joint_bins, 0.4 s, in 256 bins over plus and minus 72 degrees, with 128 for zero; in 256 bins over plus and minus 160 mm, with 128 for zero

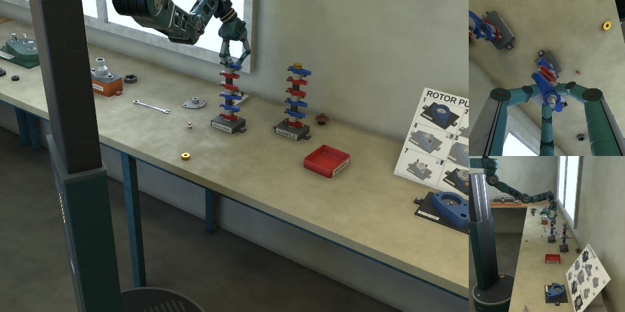R joints -48 52 51 -39 -94 -106, 513 371 261, 0 -1 -100, -85 53 0, 30, tips 0 -22 151, 21 12 151, -20 11 151. Torso joints 813. Base. Camera -299 -1302 1037, 38 76 -53, 90 -43 2

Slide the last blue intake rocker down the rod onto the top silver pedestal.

128 128 128 128 128 128 25 128 128 128 128 128 127 128 128 128 128 128 128 128
